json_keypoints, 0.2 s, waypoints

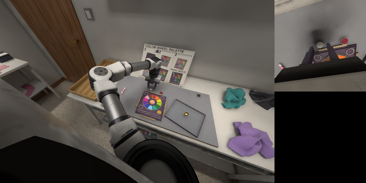R 761 173 817, 0 0 -100, 11 -99 0, 43. Base. Camera 239 36 1360, 59 30 -75, 46 -89 0
{"arm": {"points": [761.0, 172.8, 936.6, 758.1, 204.2, 816.6, 764.9, 141.9, 816.5]}, "base": [0.0, 0.0, 0.000]}

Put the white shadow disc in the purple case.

{"arm": {"points": [760.9, 172.7, 932.6, 758.1, 204.2, 812.6, 764.9, 141.9, 812.5]}}
